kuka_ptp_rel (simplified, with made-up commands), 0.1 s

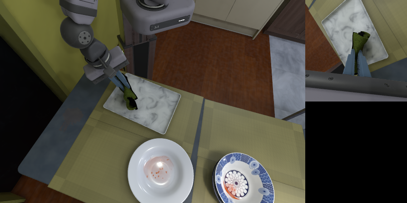R joints 56 33 116 18 47 -71, 286 -223 882, 6 33 -94, 2 -95 -33, 8. Torso joints 834. Camera 627 -312 1395, -40 27 -88, 45 89 7

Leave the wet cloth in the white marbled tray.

PTP_REL {A1 -0.90, A2 0.75, A3 1.72, A4 3.09, A5 -1.78, A6 1.57}
GRIP(6.1)
